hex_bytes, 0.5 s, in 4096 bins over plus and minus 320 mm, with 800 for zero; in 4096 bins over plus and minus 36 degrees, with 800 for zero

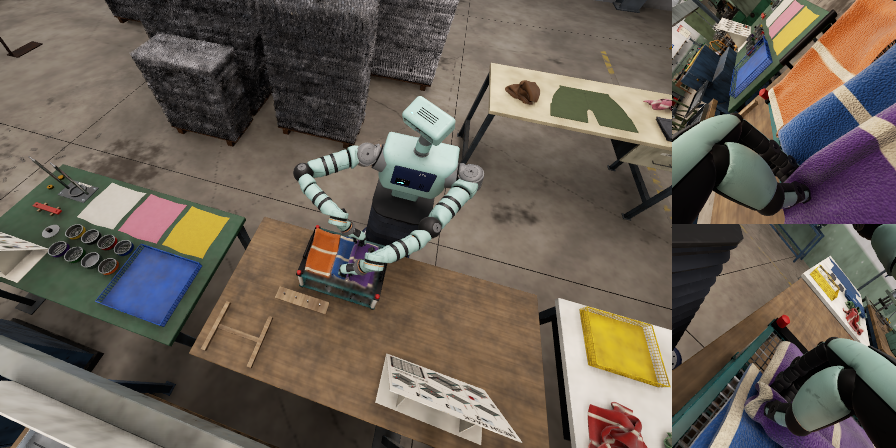R 130 1124 604, 0 100 0, 95 -1 -30, 4, tips 12 32 103, 18 49 105, 3 48 105. L 71 1125 444, 0 100 0, 100 0 -4, 6, tips 13 -23 105, 19 -40 105, 5 -43 105. Base. Camera 2125, 2 85 53, 100 -2 0

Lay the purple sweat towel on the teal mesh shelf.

7F880C819800800800FFF8008008008008008008008008007F980D815800800800FFF800800800800800800800800800800800800
